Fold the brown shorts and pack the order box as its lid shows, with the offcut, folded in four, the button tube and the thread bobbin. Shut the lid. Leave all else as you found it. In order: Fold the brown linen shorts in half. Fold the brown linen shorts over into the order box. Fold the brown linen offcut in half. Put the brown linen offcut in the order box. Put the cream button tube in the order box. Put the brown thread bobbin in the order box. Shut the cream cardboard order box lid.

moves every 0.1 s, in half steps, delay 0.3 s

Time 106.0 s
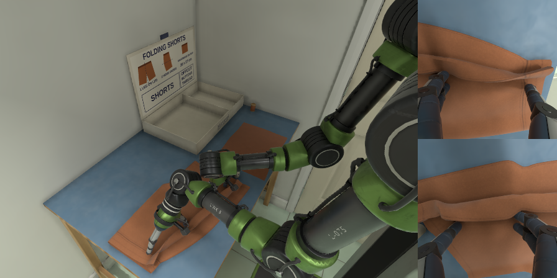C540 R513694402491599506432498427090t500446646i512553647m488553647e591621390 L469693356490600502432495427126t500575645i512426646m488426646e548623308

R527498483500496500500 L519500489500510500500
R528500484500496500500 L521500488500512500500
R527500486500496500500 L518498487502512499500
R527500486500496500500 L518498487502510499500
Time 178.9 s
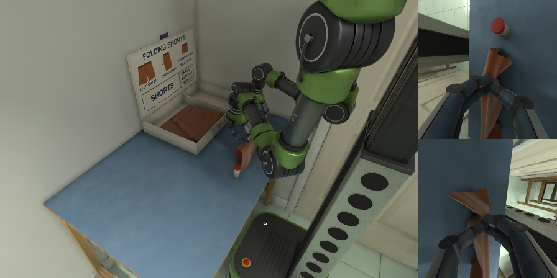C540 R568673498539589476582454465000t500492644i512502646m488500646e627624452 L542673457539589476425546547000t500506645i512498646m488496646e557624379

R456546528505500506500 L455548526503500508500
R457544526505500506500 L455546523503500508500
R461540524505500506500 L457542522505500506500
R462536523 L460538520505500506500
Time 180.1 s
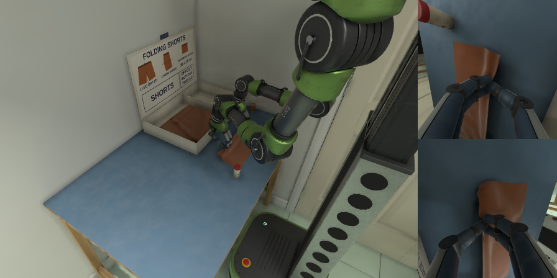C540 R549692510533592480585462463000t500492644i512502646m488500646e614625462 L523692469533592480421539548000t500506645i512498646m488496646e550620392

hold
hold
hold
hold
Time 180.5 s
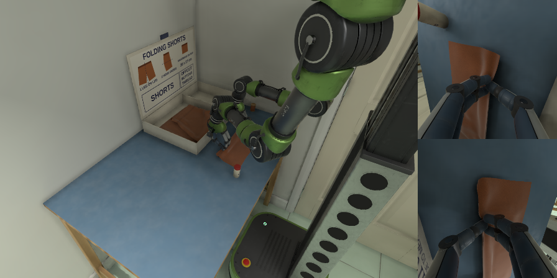C540 R548693511532593480585462463000t500492644i512502646m488500646e613625463 L522693469532593481421538549000t500505645i512498646m488496646e550620392

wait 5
Rt500519489i500487492m500487492 Lt500480487i500513492m500515491
Rt500494499i500512500m500512500 L500498497t500506498i500489500m500490499
Rt500476502i500533502m500536502 Lt500528502i500471502m500471501
Rt500468502i500539501m500535502 Lt500536502i500464502m500463501
Rt500467502i500532501m500529501 Lt500535502i500470501m500467501
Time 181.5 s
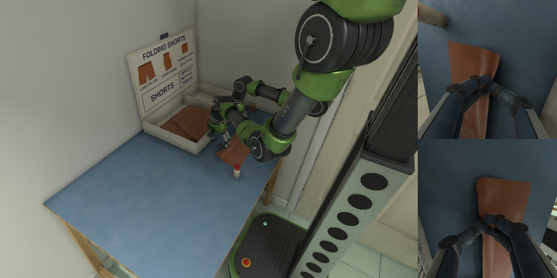C540 R548693511532593480585462463000t500492643i512503645m488502645e613625463 L522693469532593481421537549000t500506644i512497645m488495646e550620392

Rt500481500i500518499m500518499 Lt500519499i500480499m500481499
Ri500507499 Li500490499m500492499
R502500499t500494500 Lt500506500m500498500
Rt500494500 Lt500505500
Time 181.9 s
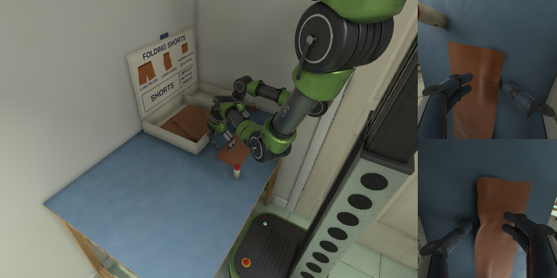C540 R548693511532593480585463462061t500461646i512540647m488537647e613624463 L522693469532593481421537549062t500540646i512462647m488459647e550620392

Rt500494500 Lt500506500
Rt500493500
hold
R500500497 L499500498t500506501
Rt500494500
R499498498t500494500 L499498498t500506501
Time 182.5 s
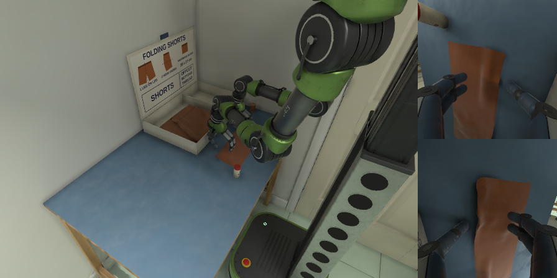C540 R548693511532593480585463462069t500457645i512543646m488543647e613625463 L522693469531593481421537549069t500543645i512457647m488457647e550620392

hold
R499498498 L502498499t500505500
R500498497500500500500
R500494497501498502500t500497500 L502494499
R502488496500496503500t500498500 L500490497500500500500t500502500
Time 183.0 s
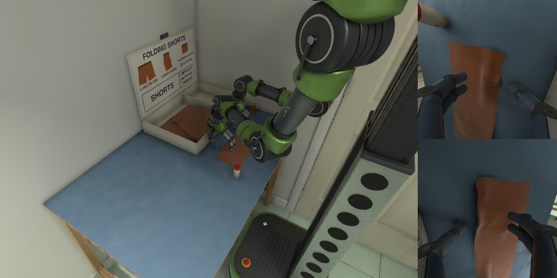C540 R548692511532593480585463462071t500454645i512543646m488543647e613625463 L522692469531593481421537549071t500545646i512457647m488457647e550620392

R500482497499492506500t500501500 L500484497500500503500
R503480498499490506500t500504500 L502480496501498504500t500497500
R503478498498486507500 L503476498502498506500t500496500
R502476496499484508500 L502474496504498505500
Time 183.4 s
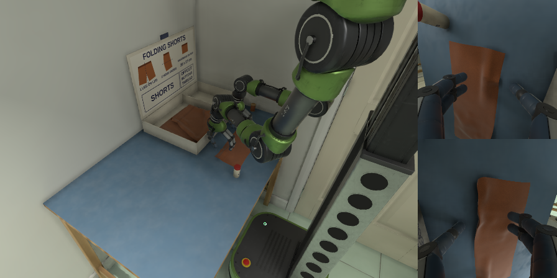C540 R548691511531593481586464463074t500452645i512543646m488543647e614625462 L522691469532593481421537549074t500548646i512457647m488457647e550620392

R500476497499484508500 L500472497504498505500
R500474497499482508500 L499472496503498508500
R500474497497480510500 L500472497503496508500
R502474496498478511500 L502470496503496508500
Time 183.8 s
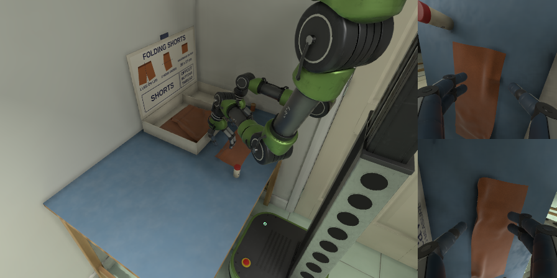C540 R548688511529594482590467471071t500455645i512543646m488543647e615625461 L522688469529594482419534548071t500545646i512457647m488457647e551621390

R502476493498476511500 L501468494503494508500
R502476493498476511500 L500468493504494509500
R500476493498474511500 L500466493503494510500
R500476493499472513500 L498466491503494510500
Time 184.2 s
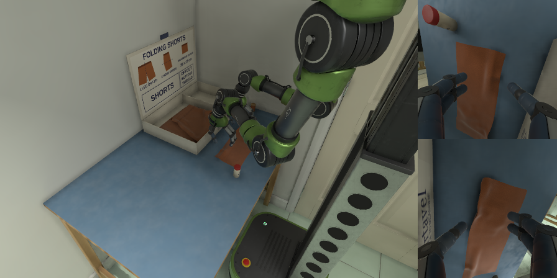C540 R548684510525596485594472482070t500455645i512543646m488543647e617625460 L522683469525596485417530547070t500545646i512457647m488457647e552622387

R502478489499468513500 L495464486503494510500
R503478483499468516500 L492462479506492511500
R504478475499464516500 L486460468506490511500
R502478469502464516500 L480460460505488514500
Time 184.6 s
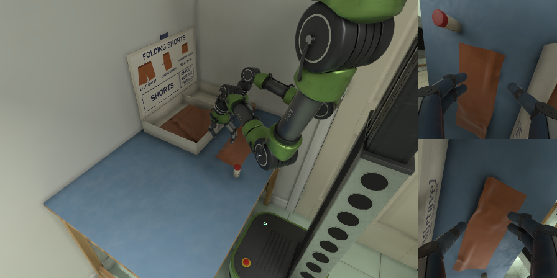C540 R547680509521597488598479497070t500455645i512543646m488543647e619625459 L521677468520597487414524545070t500545646i512457647m488457647e554622385

R501480464502462516500 L476460451505488514500
R500482460501460514500 L471462444505486514500
R500484460501460514500 L469464438504486512500
R502488459501460512500 L467468438503486510500
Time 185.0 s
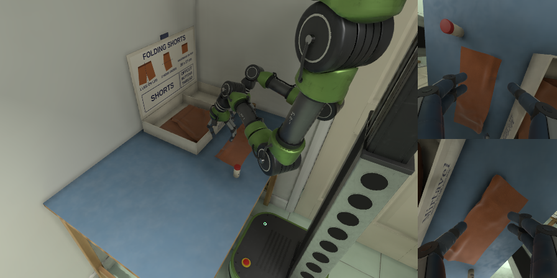C540 R548677506514599492598487517070t500455645i512543646m488543647e622625456 L519671463514599492410516540070t500545646i512457647m488457647e556624379

R502490462503462510500 L467474438504488509500
R501494464502462509500 L465480436503488508500
R501498467500464507500 L464484434503488508500
R501502467500464507500 L462484431502486506500
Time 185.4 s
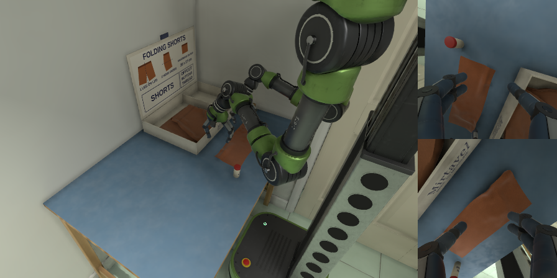C540 R547674499508600495592495539070t500455645i512543646m488543647e625624453 L513665454508600495406509533070t500545646i512457647m488457647e558625371

R500504470502466506500 L461486430502488506500
R501506472502468506500 L459488428502488506500
R501506474501468504500 L460490425502488506500
R501508474501470504500 L459492424501488504500
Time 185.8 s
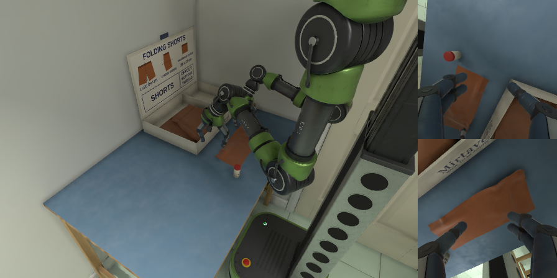C540 R547674494504600498582498557070t500455645i512543646m488543647e627624452 L506662443505600498404505526070t500545646i512457647m488457647e561625364

R499510476501470504500 L457492425501490504500
R501510477500472503500 L458494426501490504500
R502510479501474502500 L461494430500490503500
R500510480501478502500 L463496433500492503500
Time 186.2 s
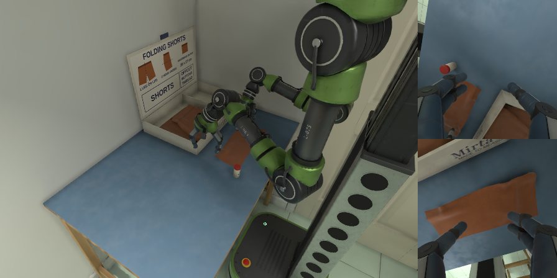C540 R547675490502600499570499571070t500455645i512543646m488543647e628624452 L499661431502600499402502520070t500545646i512457647m488457647e565625359

R501512482501480502500 L465496439500492503500
R501512484501482502500 L469498441500492503500
R501508487500486500500 L478498457
L488498474
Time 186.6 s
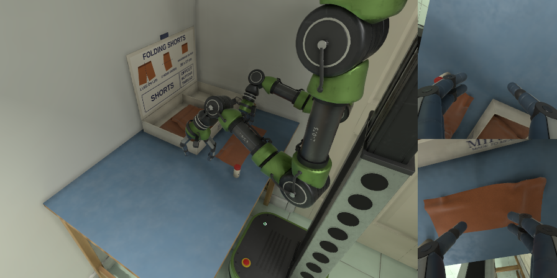C540 R547677487500600500559500581070t500455645i512543646m488543647e628624452 L492660419501600500401501515070t500545646i512457647m488457647e568624357

hold
hold
hold
hold
